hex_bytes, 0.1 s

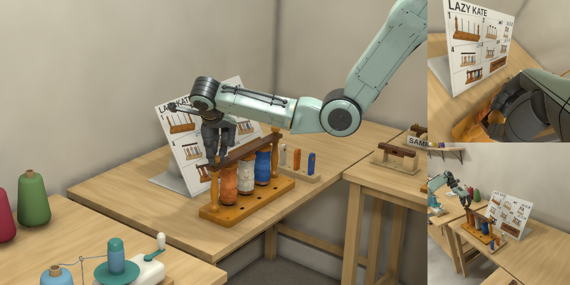R 7 816 1808, -1 100 0, 38 0 93, 20, tips 18 36 148, 31 74 150, 8 75 150, -13 51 68. Base. Camera 1013, 0 39 92, 100 -1 0

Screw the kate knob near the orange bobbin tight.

7FA803802806802871F43800800800800800800800800800800800800800800800
